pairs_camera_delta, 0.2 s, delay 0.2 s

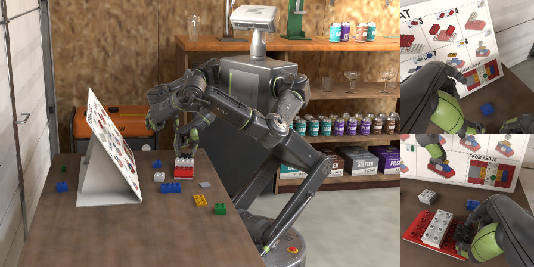R -54 76 1713, -4 98 -19, -100 -4 2, 15, tips 15 26 124, 15 66 125, 7 45 63, -10 43 56, -22 41 51. L -130 -21 1621, -3 66 75, 100 3 2, 51, tips 15 -1 124, 15 -91 125, 6 -43 74, -10 -40 66, -22 -39 59. Base. Camera 1382, 2 -95 -31

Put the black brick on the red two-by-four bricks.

R: position x=+0 y=+14 z=+2 rotation rx=+0.2 ry=-0.3 rz=+0.7 grip=-14 thumb thumb_x=+4 thumb_y=+40 thumb_z=-18 index index_x=+7 index_y=-37 index_z=-19 middle middle_x=+0 middle_y=+0 middle_z=-1 ring ring_x=+0 ring_y=+0 ring_z=+0 little little_x=+0 little_y=+0 little_z=+1 | L: position x=+0 y=-1 z=+1 grip=-1 thumb thumb_x=+0 thumb_y=+0 thumb_z=+0 index index_x=+0 index_y=+0 index_z=+0 middle middle_x=+0 middle_y=+0 middle_z=+0 ring ring_x=+0 ring_y=+0 ring_z=+0 little little_x=+0 little_y=+0 little_z=+0 | base forward=+0 left=+0 turn_left=+0.0
